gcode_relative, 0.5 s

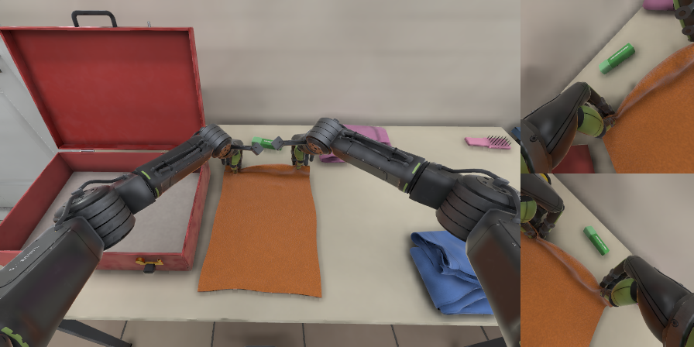R 640 -113 56, 1 0 -100, 99 14 1, 0, tips 14 39 124, 22 53 126, 3 53 126, -13 47 122, -28 49 110. L 664 77 15, -1 0 -100, -98 18 1, 1, tips 14 -33 123, 21 -49 125, 6 -49 125, -13 -47 122, -28 -49 110. Base. Head 0 48. Camera 102 0 610, 67 0 -74, 0 -100 0

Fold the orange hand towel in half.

T1 G91 G1 X-0.6 Y-0.5 Z1.3
T2 G91 G1 X-2.7 Y0.7 Z5.7 A0.0 B0.0 C0.0 S0.0
T2 M100 (thumb) 0.4 -2.1 -0.3
T2 M100 (index) -0.7 0.9 -0.9
T2 M100 (middle) 1.0 2.6 -0.4
